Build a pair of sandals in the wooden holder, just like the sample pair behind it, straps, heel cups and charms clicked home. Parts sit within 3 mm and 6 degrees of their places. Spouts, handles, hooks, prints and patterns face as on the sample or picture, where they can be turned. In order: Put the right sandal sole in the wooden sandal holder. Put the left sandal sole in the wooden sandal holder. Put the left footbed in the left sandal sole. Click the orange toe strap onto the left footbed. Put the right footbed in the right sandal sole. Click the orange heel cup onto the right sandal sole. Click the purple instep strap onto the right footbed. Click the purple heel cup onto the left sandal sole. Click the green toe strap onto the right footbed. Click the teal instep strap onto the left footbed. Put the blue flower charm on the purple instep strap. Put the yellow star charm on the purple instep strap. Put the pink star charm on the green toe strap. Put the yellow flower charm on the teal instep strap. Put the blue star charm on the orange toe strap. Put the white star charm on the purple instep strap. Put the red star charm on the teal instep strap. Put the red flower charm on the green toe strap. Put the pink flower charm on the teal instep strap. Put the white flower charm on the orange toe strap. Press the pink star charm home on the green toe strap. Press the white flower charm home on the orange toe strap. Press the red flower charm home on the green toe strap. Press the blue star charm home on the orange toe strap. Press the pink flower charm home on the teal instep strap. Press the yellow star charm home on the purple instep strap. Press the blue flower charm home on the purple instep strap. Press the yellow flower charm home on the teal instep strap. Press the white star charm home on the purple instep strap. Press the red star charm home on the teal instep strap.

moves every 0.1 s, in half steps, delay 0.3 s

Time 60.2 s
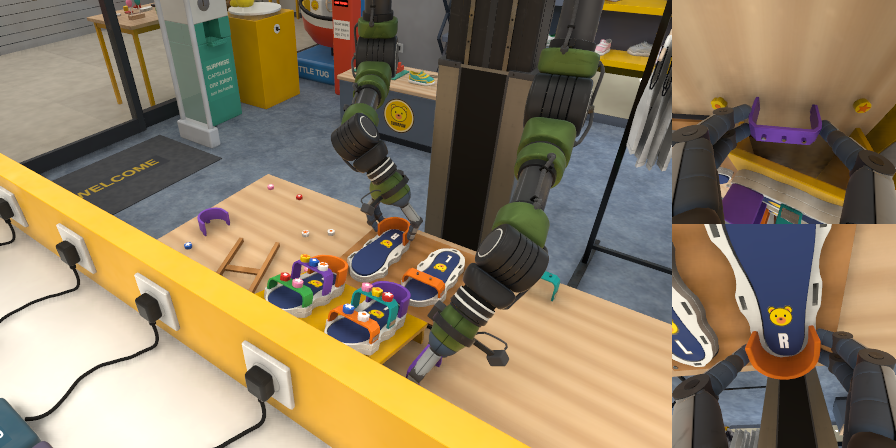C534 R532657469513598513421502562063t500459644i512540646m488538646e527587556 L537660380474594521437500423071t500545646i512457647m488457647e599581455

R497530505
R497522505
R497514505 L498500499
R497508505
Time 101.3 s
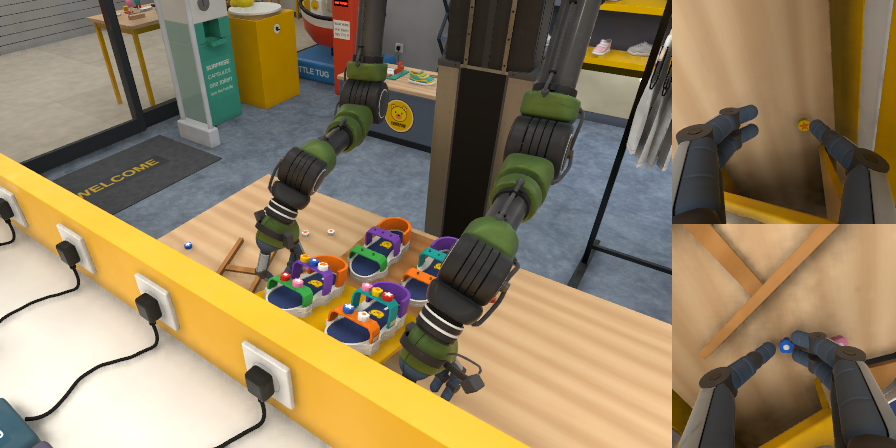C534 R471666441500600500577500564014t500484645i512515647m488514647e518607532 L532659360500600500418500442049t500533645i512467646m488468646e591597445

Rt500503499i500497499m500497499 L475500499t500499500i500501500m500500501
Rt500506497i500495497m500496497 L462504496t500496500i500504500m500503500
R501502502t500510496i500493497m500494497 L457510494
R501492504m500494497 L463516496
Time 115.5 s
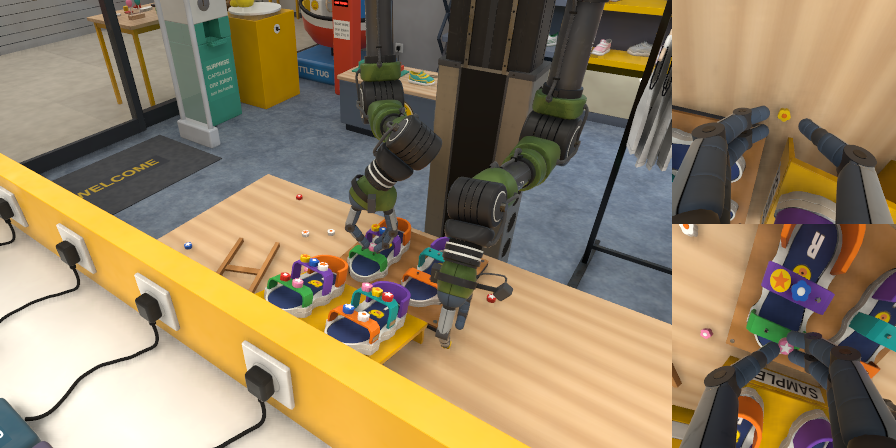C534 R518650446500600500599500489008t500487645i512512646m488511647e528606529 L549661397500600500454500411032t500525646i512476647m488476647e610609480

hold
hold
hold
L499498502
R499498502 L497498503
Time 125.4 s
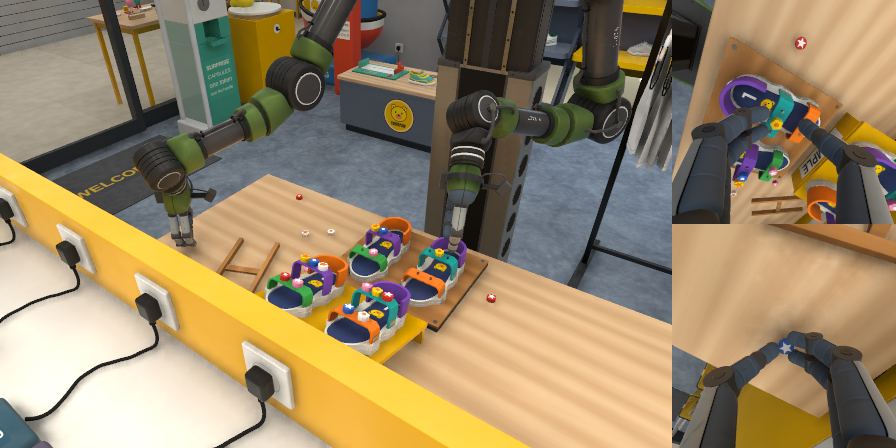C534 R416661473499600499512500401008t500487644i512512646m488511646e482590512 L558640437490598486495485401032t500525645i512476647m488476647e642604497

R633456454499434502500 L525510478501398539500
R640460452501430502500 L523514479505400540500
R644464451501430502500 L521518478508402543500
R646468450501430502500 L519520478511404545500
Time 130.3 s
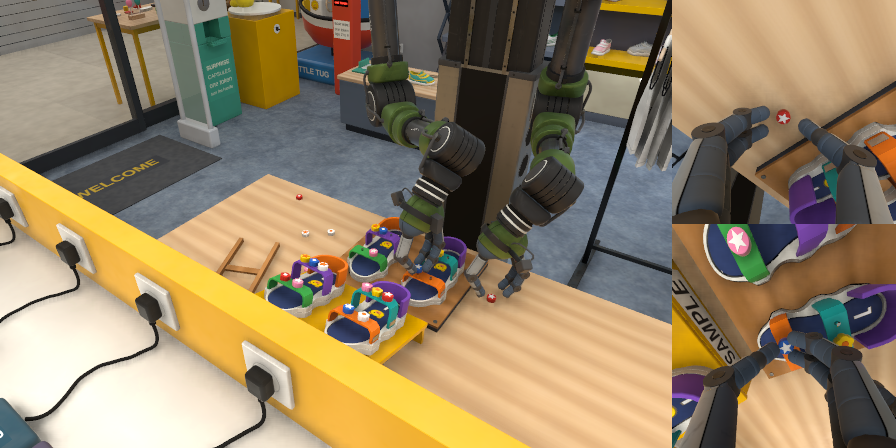C534 R539651430500600500581500559008t500487644i512512646m488511646e532606524 L576662425500600500401500485032t500525645i512476647m488476647e623606509

R501506502
R501504502
hold
hold
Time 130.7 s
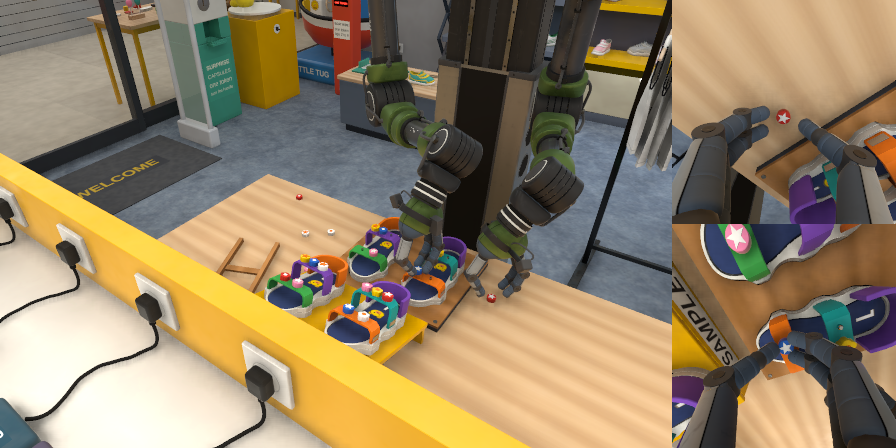C534 R539652430501600499580500560008t500487644i512512646m488511646e532606525 L576662425500600500401500485032t500525645i512476647m488476647e623606509

hold
Rt500503499i500497499m500497499
R499496502t500501500i500499500m500499500
Rt500498500i500502500m500502500
Rt500497500i500503500m500503500
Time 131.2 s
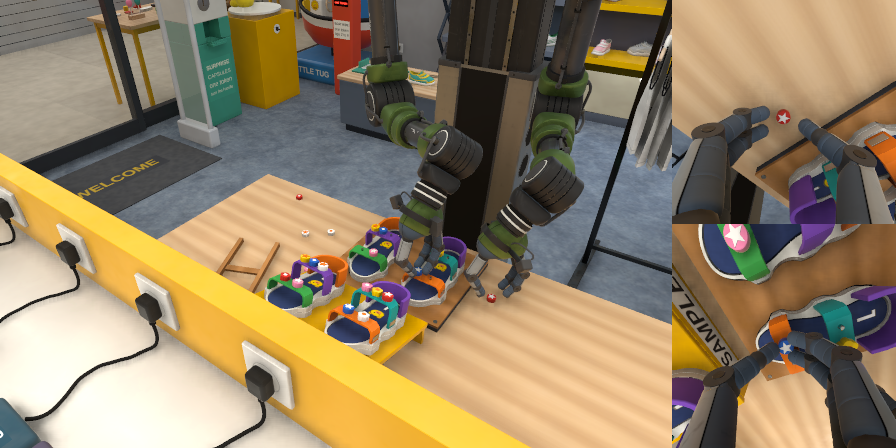C534 R539652430501600499580500560008t500487644i512512646m488511646e532606525 L576662425500600500401500485032t500525645i512476647m488476647e623606509

Rt500496500i500504500m500504500
R501496504t500492500i500509500m500510500
R501492504t500492500i500509500m500511500
R501488504m500508500
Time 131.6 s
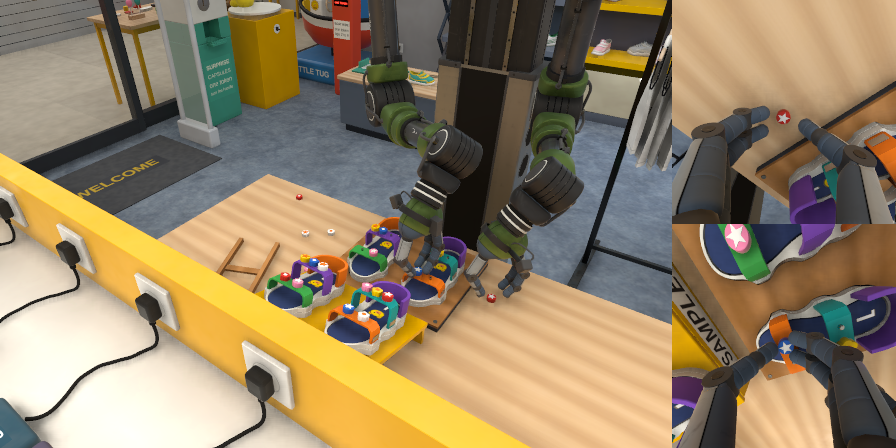C534 R539652430501600499580500560013t500484645i512514646m488514647e532606525 L576662425500600500401500485032t500525645i512476647m488476647e623606509

R497482505
R490476509t500498501
R474472524500498500500
R455470540
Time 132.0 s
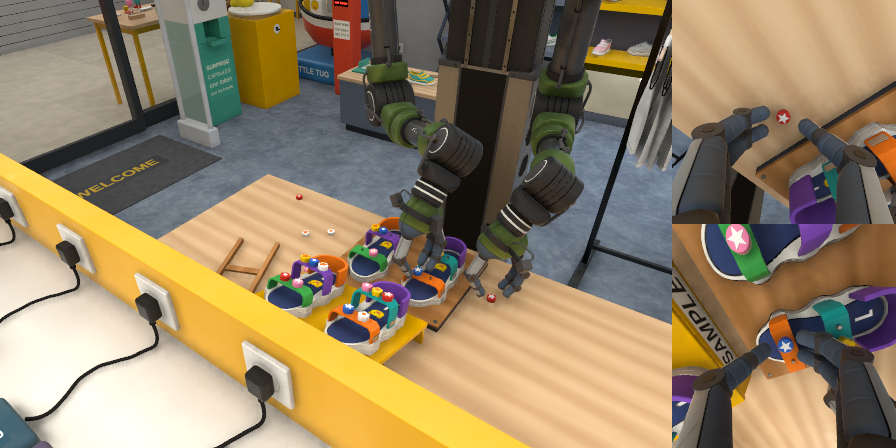C534 R539651430501600499580500560030t500476645i512523646m488523647e532606525 L576662425500600500401500485032t500525645i512476647m488476647e623606509

R433474558500496500500
R415478574500494500500
R398484587502494501500
R388490596502494501500
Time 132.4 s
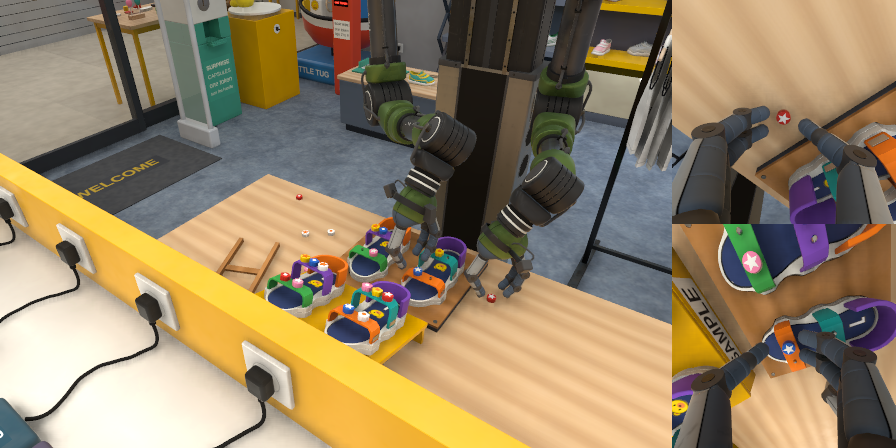C534 R534646435501600499580500561032t500475646i512524646m488524647e530607531 L576662425500600500401500485032t500525645i512476647m488476647e623606509

R385500601501494502500
R386510605501492502500
R389522606501492502500
R393534605501494502500 L501498502
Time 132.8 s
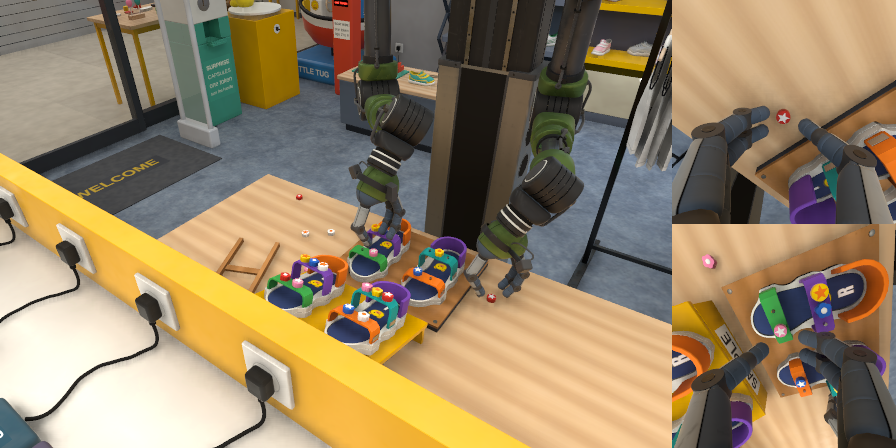C534 R515643450501600500577499564032t500475646i512524646m488524647e526609547 L576662425500600500401500485032t500525645i512476647m488476647e623606509

R401546599501494502500
R411554590
R428554574499496502500
R444554558
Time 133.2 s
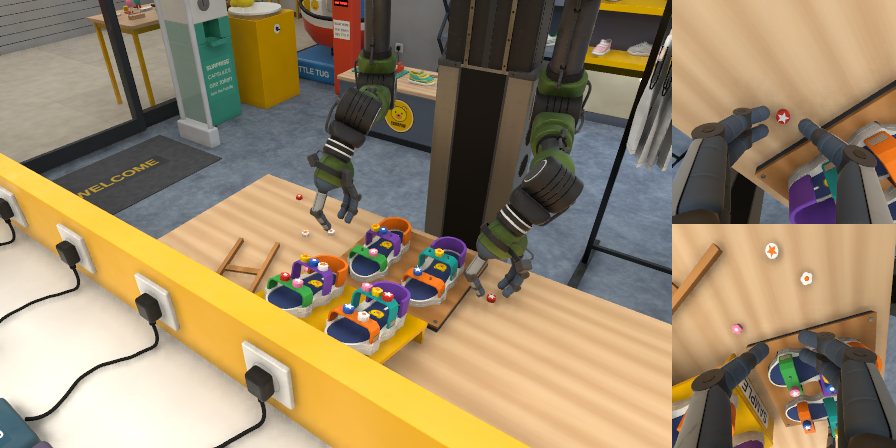C534 R495648469501600500574499567032t500475646i512524646m488524647e530609564 L575662425500600500401500485032t500525645i512476647m488476647e623606509

R463548538501498502500
R479540521
R492526508
hold
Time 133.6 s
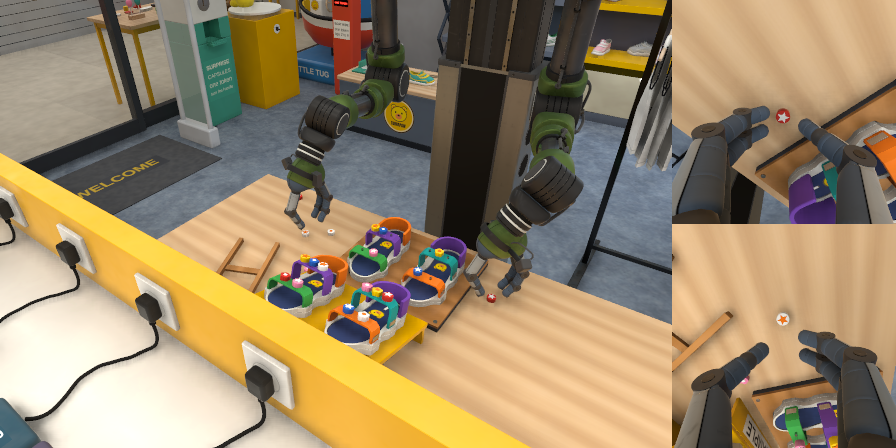C534 R482658482500600500573500569032t500475646i512524646m488524647e536607569 L575662425500600500401500485032t500525645i512476647m488476647e623606509

hold
hold
hold
hold
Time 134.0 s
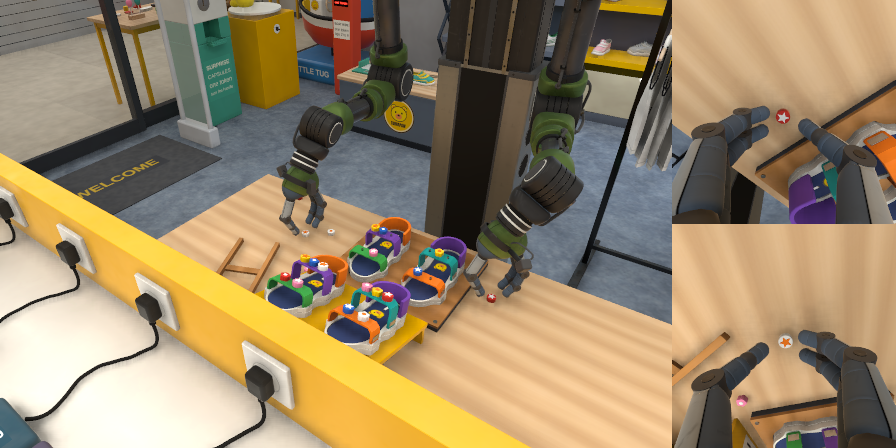C534 R480662483500600500572500569032t500475646i512524646m488524647e537607570 L575662425501600500401500485032t500525645i512476647m488476647e623606509

R502498499
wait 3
R502508499498498501500t500506500i500496500m500495500
R502518499
R502522501500496500500t500506500i500496500m500495500
R501518502t500506500i500496500m500495500
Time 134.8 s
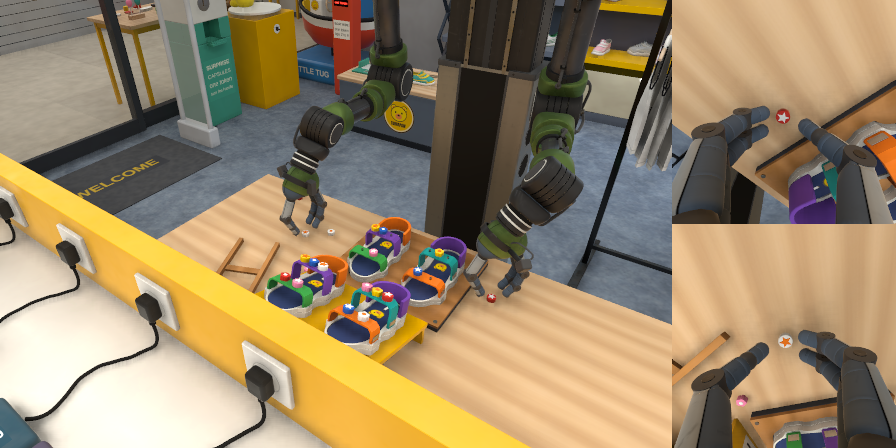C534 R480662483500600500572500569031t500475646i512523646m488523647e537607570 L575662425501600500401500485032t500525645i512476647m488476647e623606509

Rt500506500i500496500m500495500
R500504500t500506500i500496500m500495500
Rt500506500i500496500m500495500
Rt500506500i500496501m500495500
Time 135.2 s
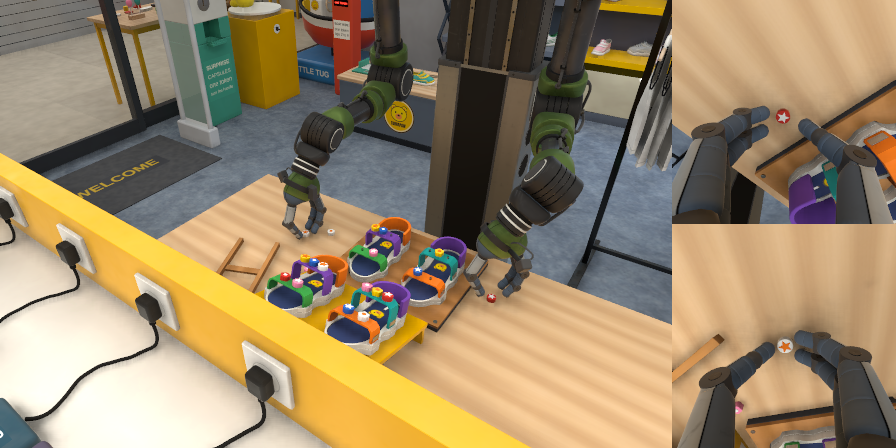C534 R480666483500600500571500570018t500483646i512518646m488517647e537607570 L575662425501600500401500485032t500525645i512476647m488476647e623606509

Rt500506500i500496501m500494500
Rt500502499i500499500m500498499
Rt500505497i500497498m500496498
Rt500508496i500495497m500494497
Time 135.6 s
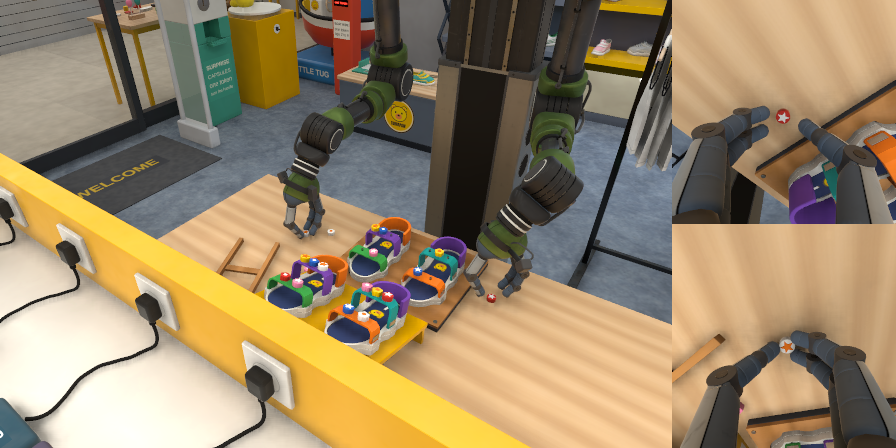C534 R480666483500600500571500570009t500488647i512515648m488513648e537607569 L575662425501600500401500485032t500525645i512476647m488476647e623606509

R502492501t500510495i500493497m500493497
R504478501t500509496
R513460494500502500500
R527446486500504500500t500508497
R545434475500506500500
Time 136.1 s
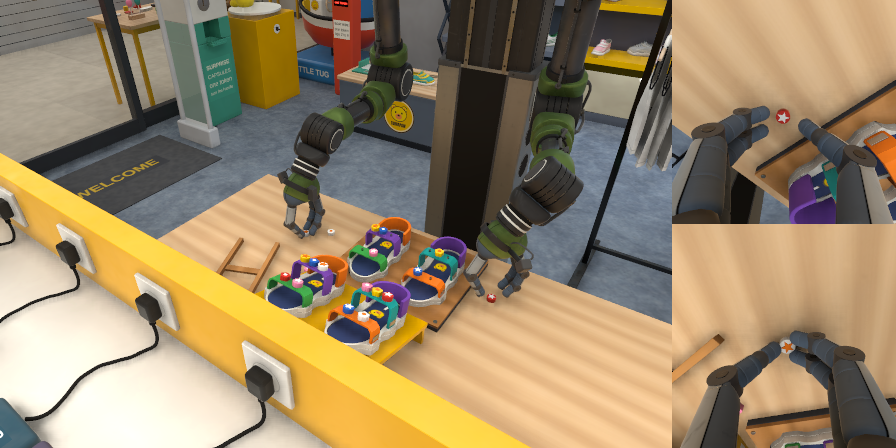C534 R480665483500600500571500570008t500489645i512515646m488512647e537607570 L575662425501600500401500485032t500525645i512476647m488476647e623606509

R563426466500508500500
R585424455500512500500
R601428446500514500500
R616444438500516500500
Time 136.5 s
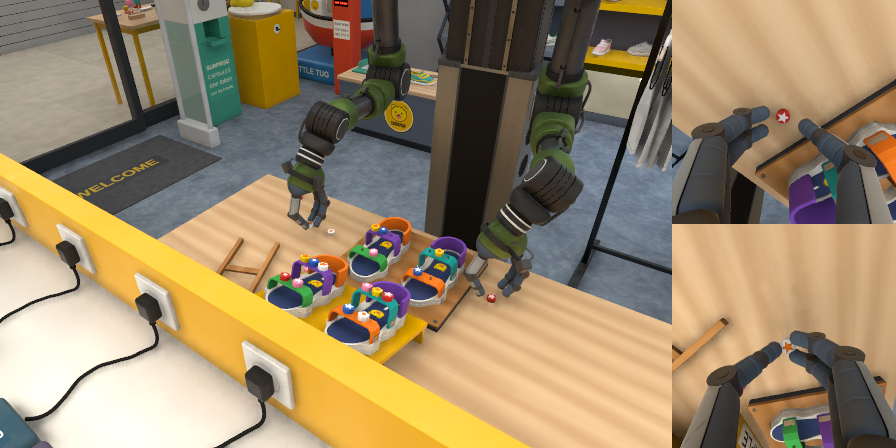C534 R486655480500600500573500569007t500489645i512515646m488512647e534607570 L575662425501600500401500485032t500525645i512476647m488476647e623606509

R623462434500516500500
R621478435499516498500
R612490441499514498500
R596502450499512498500
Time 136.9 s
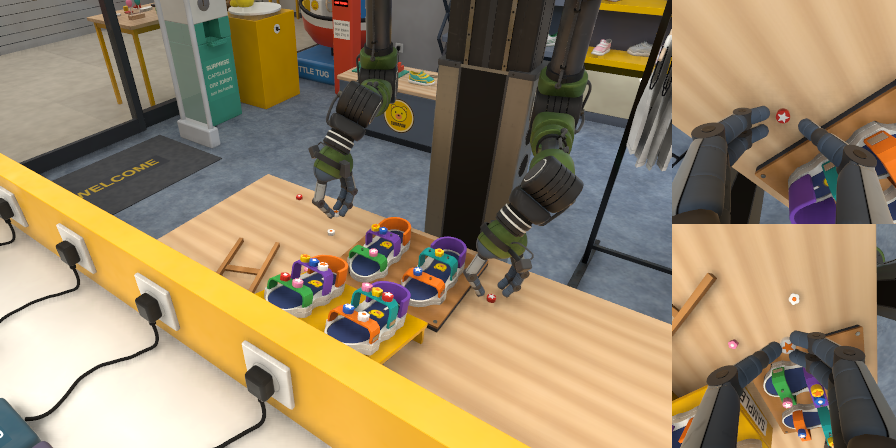C534 R504644470499600500579501562007t500489645i512515646m488512647e526609562 L575662425501600500401501485032t500525645i512476647m488476647e623606509

R576512462499508498500
R549520476
R524524489499502498500
R508518498
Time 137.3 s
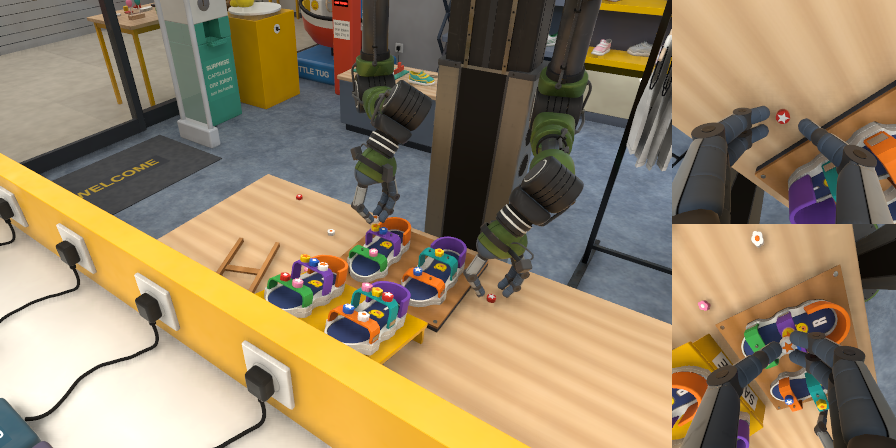C534 R524642459499600500584501555007t500489645i512515646m488512647e526610550 L576662425501600500401501485032t500525645i512476647m488476647e623606509

R502510501
hold
hold
hold
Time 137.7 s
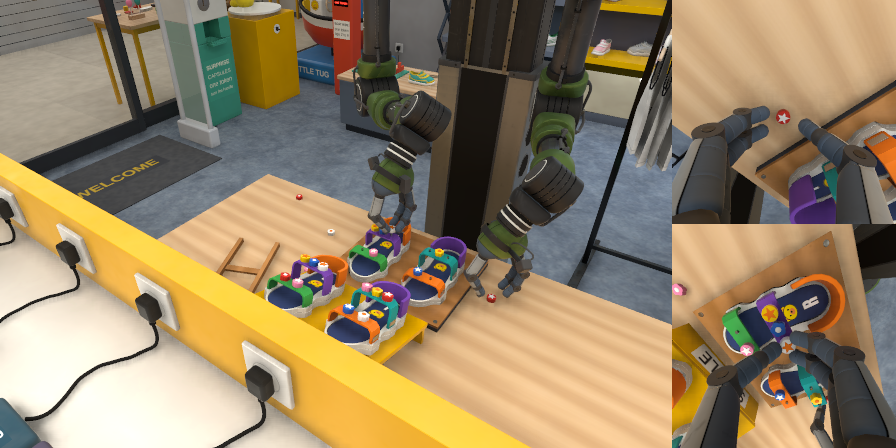C534 R528646457500600500584500554007t500489645i512515646m488512647e526610549 L576662425500600500401500485032t500525645i512476647m488476647e623606509

R498502501501502498500 L500508500500502500500t500495500i500505500m500506500
R496504499501504496500 L498518501
R498506499501504496500 L499522502i500505500m500506500
R498506501t500507497i500493497m500493497 L499518502t500495500i500505500m500506499
R501508502 L501510502t500495500i500505500m500506499
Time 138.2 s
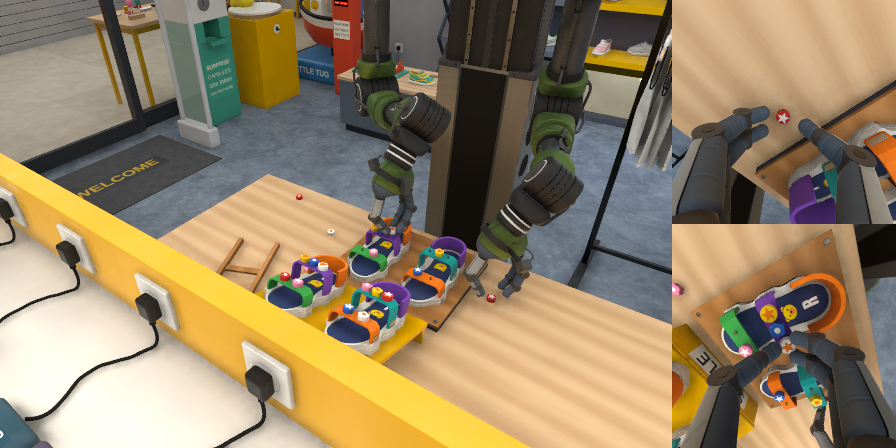C534 R528647457501600500585499553007t500489645i512515646m488512647e526610548 L575663425501600500401500485028t500523645i512478647m488478647e623606508

R501506502 Li500505500m500506500
R501504502 L501500502t500495500i500505500m500505500
Lt500495500i500505500m500504500
Lt500500501i500505500m500501500
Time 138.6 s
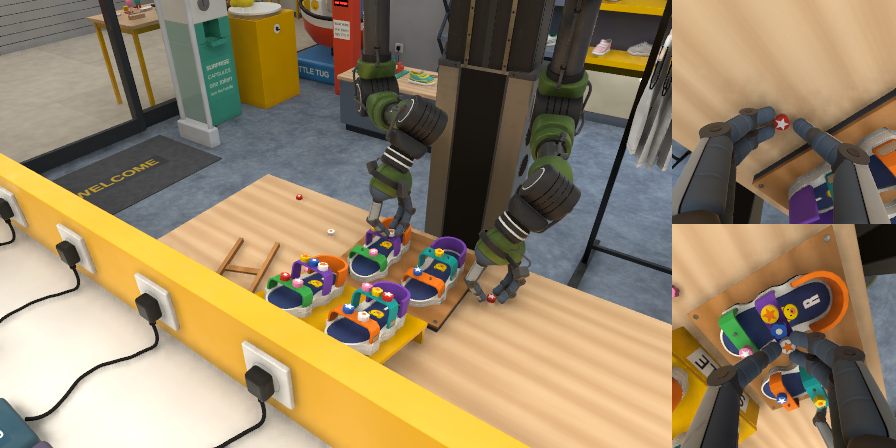C534 R528648456502600500585498552007t500489645i512514646m488512646e526610548 L575666425501600500401500486016t500517645i512484647m488485646e623606508

L501500502500502500500t500499500i500501500
Lt500496498i500502498m500504498
Lt500493497i500504498m500506498
Lt500491496i500506497m500508497
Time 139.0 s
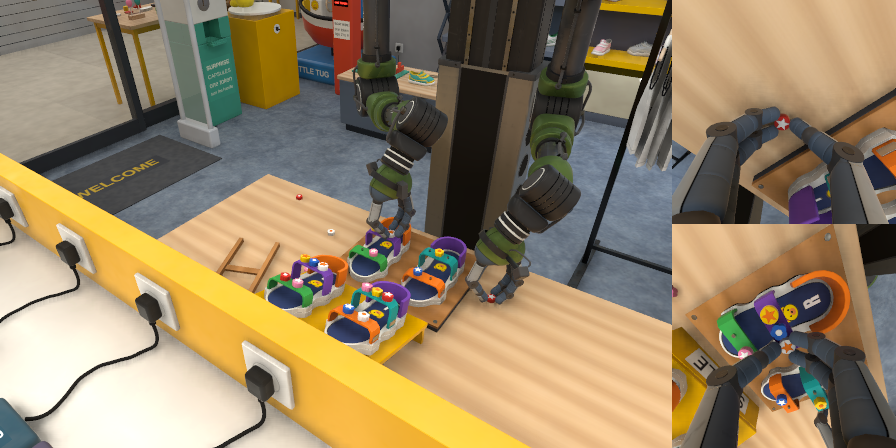C534 R528648456502600500585498552007t500489645i512514646m488512646e526609548 L575666425500600500401500486010t500515646i512488647m488487647e623606508

Rt500506498i500495498m500495498
Rt500502500i500498500m500498500 Li500506498
R501498502t500499500i500501500m500501500 L501498502
Rt500498500i500502500m500502500 L501488502
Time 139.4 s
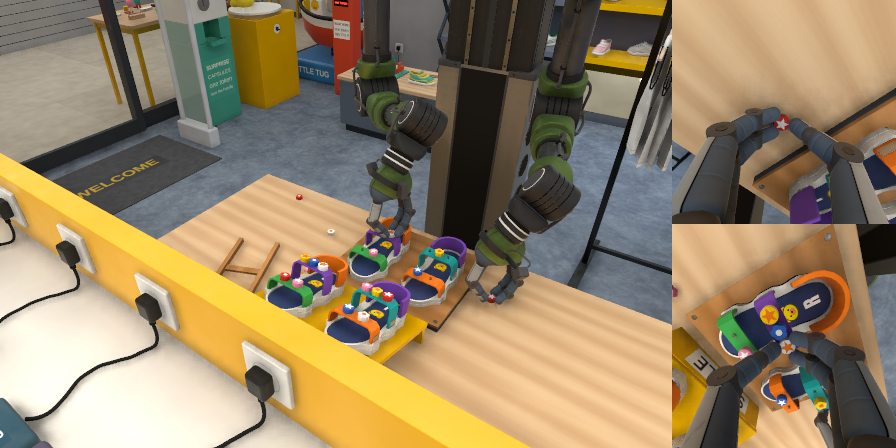C534 R528648456502600500585498552007t500489645i512514646m488512646e526610548 L575666425500600500401500487008t500513645i512488646m488488646e623606508

R501498502t500497500i500503500m500503500 L499474502500498500500
Rt500496500i500504500m500504500 L491454505500494500500
R501496502t500489500i500511500m500511500 L481438507502490499500
R501492502i500508500m500509500 L467418516502484499500
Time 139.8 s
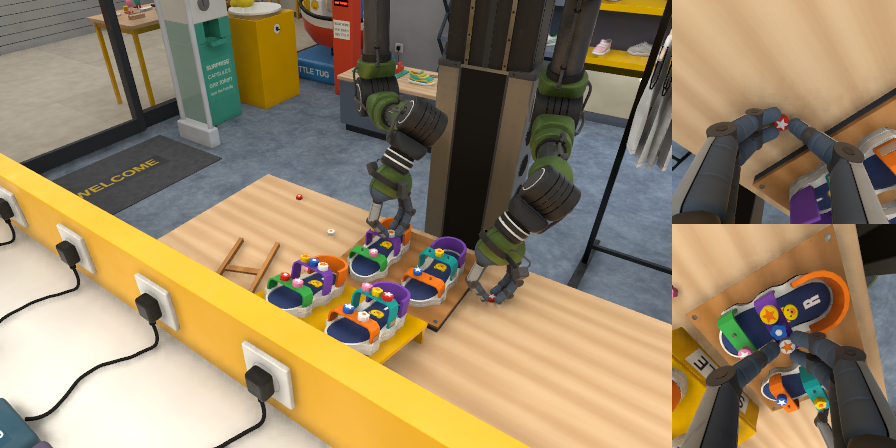C534 R528648456502600500585498552011t500487645i512516646m488514646e526610548 L575665425500600500401500487008t500513645i512488646m488488646e623606508

R501488502i500504500 L453408524502478499500
R497482505500502500500 L436418537500468500500
R493478512500504500500 L424440546500462500500
R481474528500512500500 L426466548499462502500
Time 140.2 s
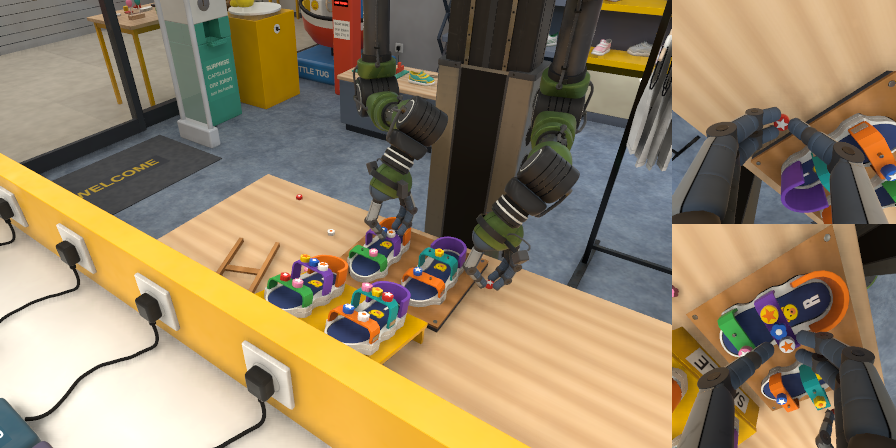C534 R528647456502600500585498552029t500477646i512525646m488523647e526610548 L571653427501600501402501479008t500513645i512488646m488488646e626606507

R467472547500520500500 L437484543499468502500
R453472567500530500500 L461504530499478502500
R438476584501538502500 L480516518499488502500
R424482600501548502500 L494518510
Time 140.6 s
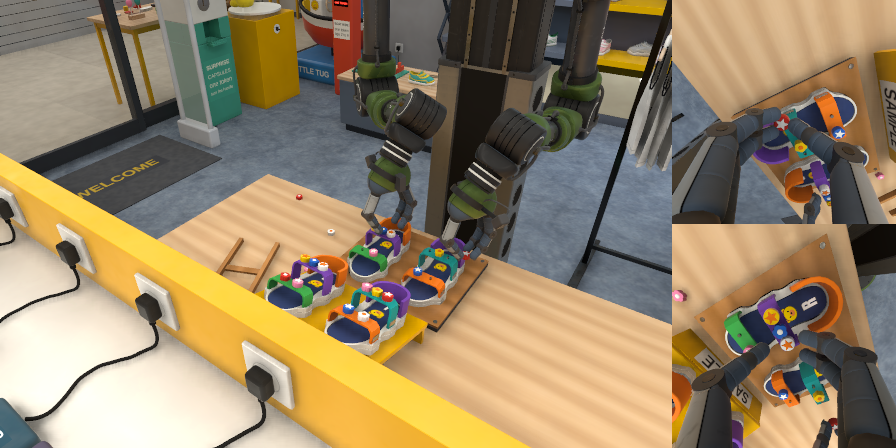C534 R526644459502600500588498548032t500475645i512524646m488524647e526610550 L558643434501600501409501458008t500513645i512488646m488488646e632606502

R415490611501554502500
R410498617502556501500
R409506619502556501500
R409516619503556503500
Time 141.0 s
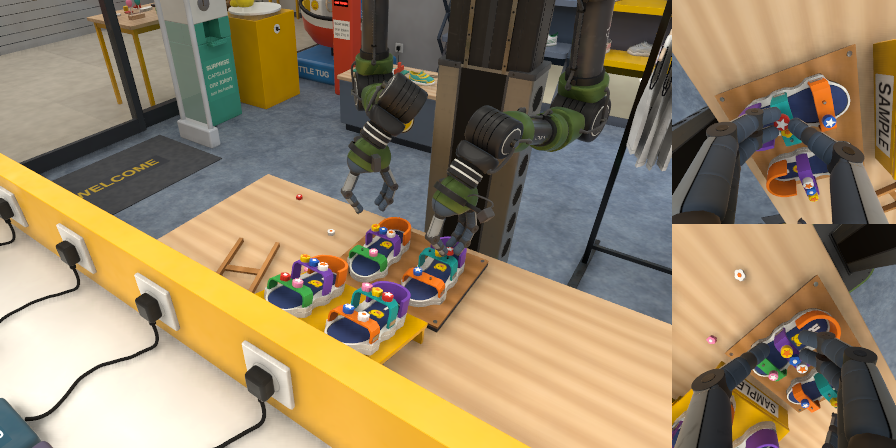C534 R514640474502600500597498525032t500475645i512524646m488524647e525609563 L555646437500600500412500452008t500513645i512488646m488488646e634606502

R408524617501558504500
R410536615501556504500
R413548612501554502500
R421558603502550501500
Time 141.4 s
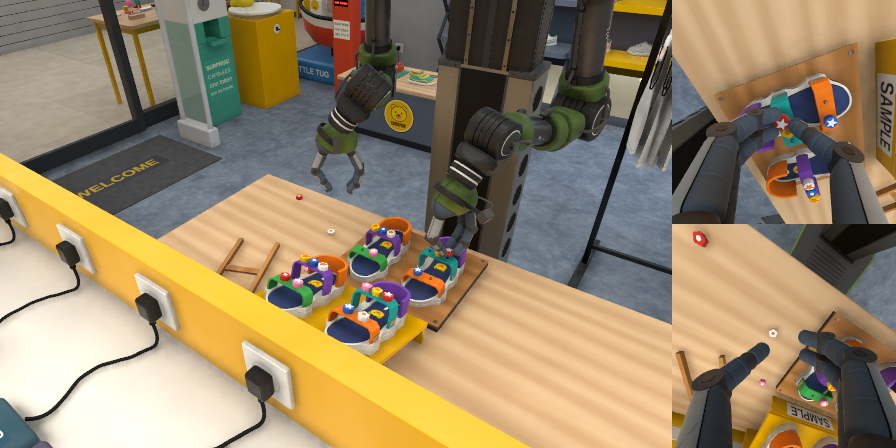C534 R497641495502600500599498490032t500475645i512524646m488524647e532606577 L555646437500600500412500452008t500513645i512488646m488488646e634606502

R430562592502546501500
R442562575501538504500
R454560559501528504500
R470552540501518504500
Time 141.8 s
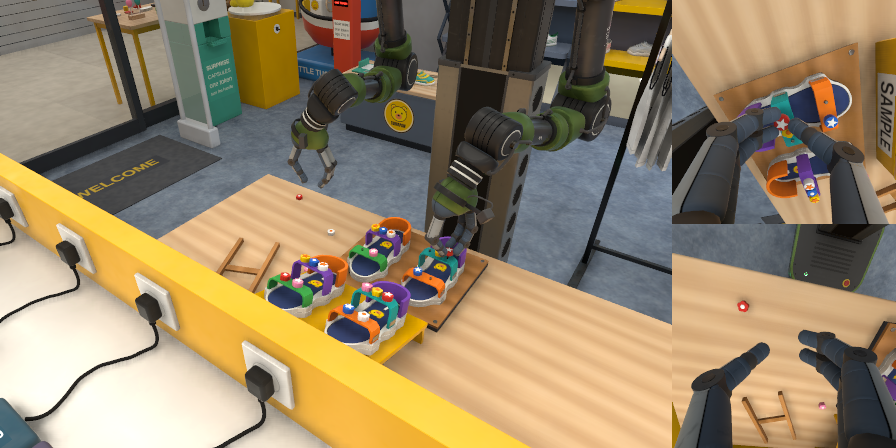C534 R482650515502600499591498458032t500475645i512524646m488524647e546603578 L555646437500600500412500452008t500513645i512488646m488488646e634606502

R483542521501510502500
R494526508
R499512502
hold
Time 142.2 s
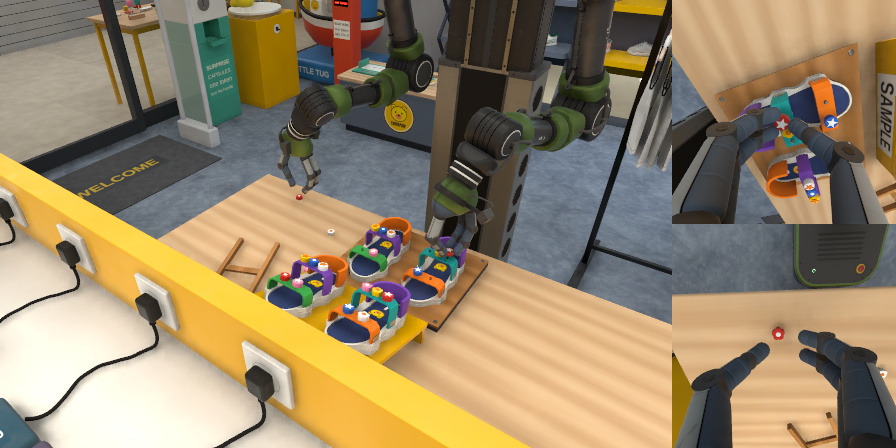C534 R474660524500600500582500443032t500475645i512524646m488524647e551603575 L555646437500600500412500452008t500513645i512488646m488488646e634606502

hold
hold
R501508502500502500500t500505500i500496500m500495500 L499504498502500499500
R501518502500504500500 L499506496504500501500
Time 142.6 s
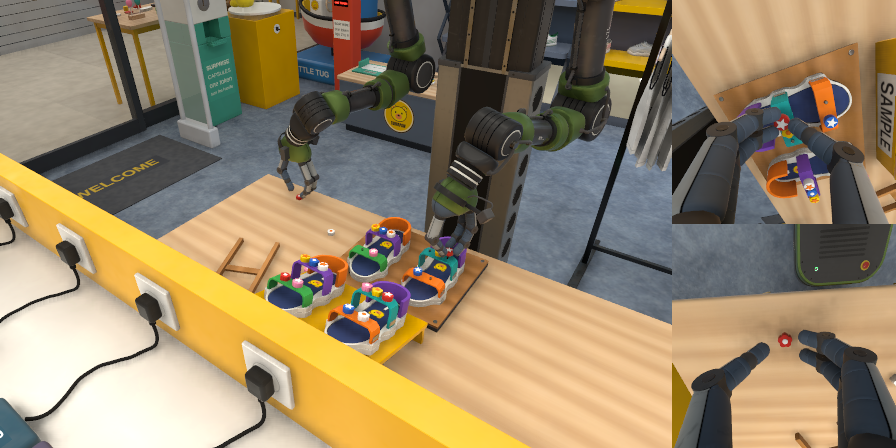C534 R474662525500600500582500442032t500475645i512524646m488524647e551603575 L555646437500600500412500452008t500513645i512488646m488488646e634606502

R501522502t500505500i500496500m500495500 L499508496
R501518502t500505500i500496500m500495500 L499508498
R501510502t500505500i500496500m500495500 L500508500
Rt500505500i500496500m500495500 L502508499
Rt500505500i500496500m500495500
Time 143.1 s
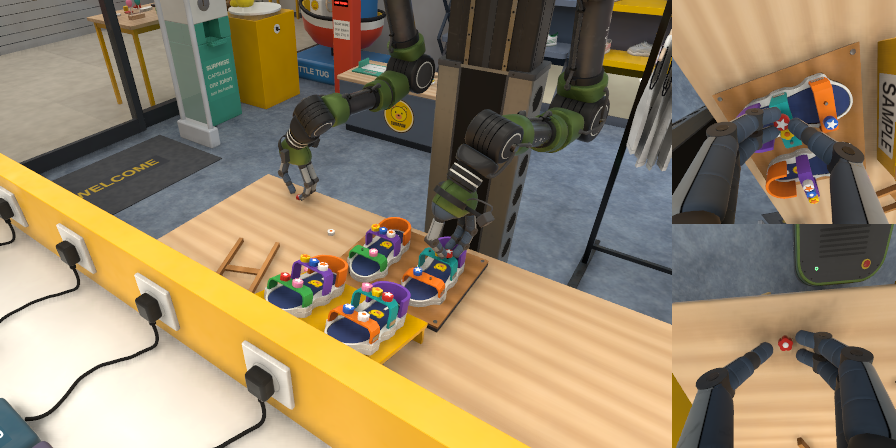C534 R474665525500600500581500441023t500480645i512520646m488519647e550603574 L554647437499600502412500452008t500513645i512488646m488488646e632606502

Rt500505500i500496500m500495500
Rt500505500i500496500m500495500
Rt500499500i500496501m500500499
Ri500496500m500500499
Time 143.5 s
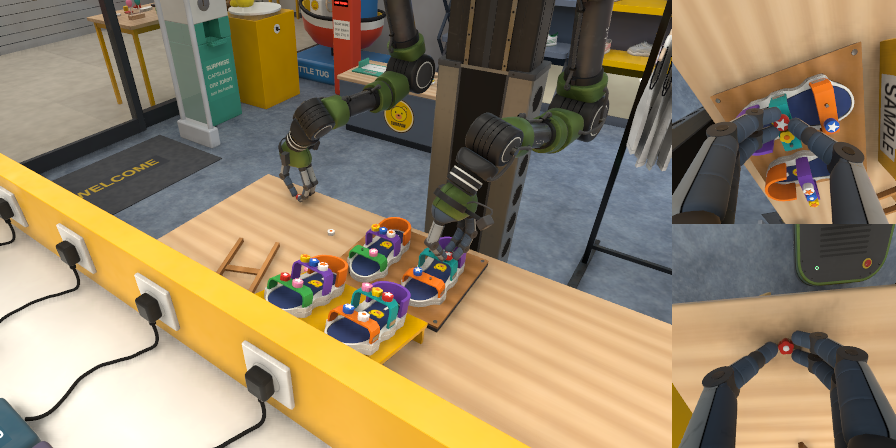C534 R474666525500600500581500441013t500485646i512516646m488515647e550603574 L554648436499600502412500452008t500513645i512488646m488488646e632606502

Rt500504498i500499499m500496498
Rt500508497i500498498m500493498
Rt500509497
Ri500497499
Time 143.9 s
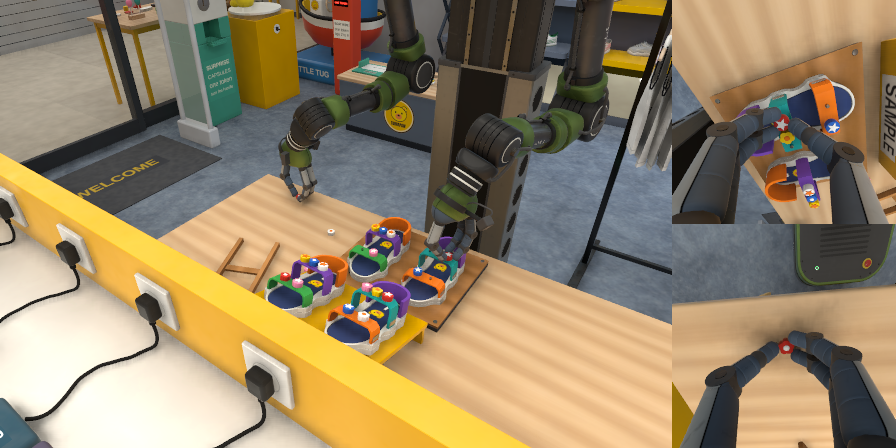C534 R474666525500600500581500441011t500485646i512513647m488514647e550603574 L554648436499600502412500452008t500513645i512488646m488488646e633606502

R500500500 L500500500
Ri500496499m500493498
hold
hold
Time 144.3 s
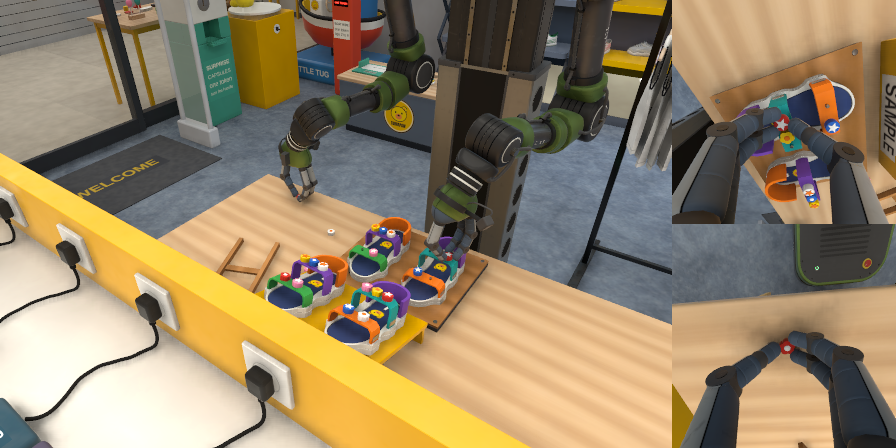C534 R474666525500600500581500441008t500488645i512513646m488514647e550603574 L554648436499600502412500452008t500513645i512488646m488488646e633606502

R502490499i500495498 Lt500497499i500503499m500504498
R503478497500498500500m500492498 L500498500t500499500i500501500m500501500
R510464483500490500500 Lt500502500i500498500m500499500
R517456466500480500500 Lt500503500i500497500m500497500
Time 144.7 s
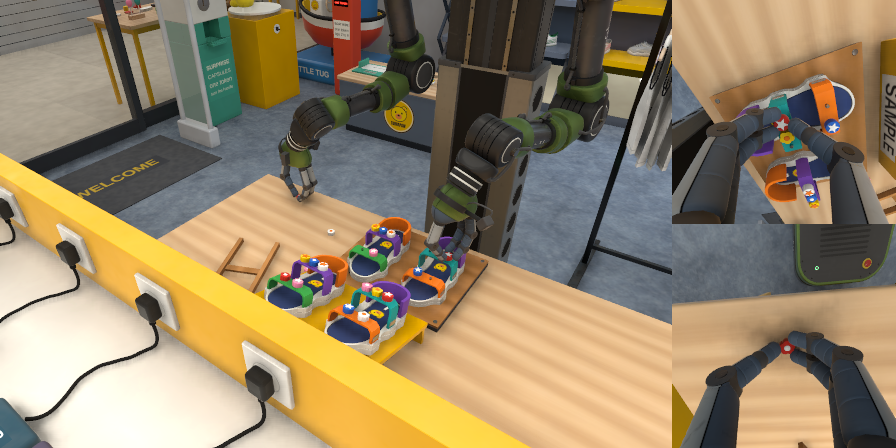C534 R474666525500600500581500441008t500488645i512513646m488514647e550603574 L554648436499600502412500452008t500513645i512488646m488488646e632606502

R530446444500468500500 L502498499t500504500i500496500m500496500
R540440426500456500500 L502496499t500508500i500491500m500491500
R549438407500444500500t500507497m500492497 L500492500t500516500i500484500m500483499
R556442391500434500500t500508497i500495498 L500488500t500523500i500477500m500477500
